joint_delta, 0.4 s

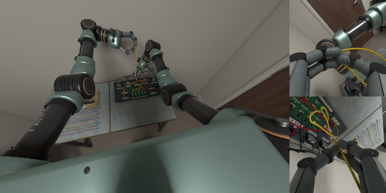R joints 47 -6 57 28 -103 -131, 629 -60 263, -6 51 -86, -77 52 36, 0, tips 0 -6 145, 12 7 147, -12 4 146. L joints 68 -10 35 72 -102 -30, 622 -81 500, -30 -91 -27, -68 40 -61, 0, tips 0 6 130, 12 -3 131, -12 -3 131. Torso joints 889. Base. Camera 125 -12 812, 49 -11 -86, -22 -98 0

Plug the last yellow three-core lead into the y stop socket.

R503500492500504499501t500505498i500495498m500498499 L505501488500502494500t500486489i500512492m500511492 B499500499
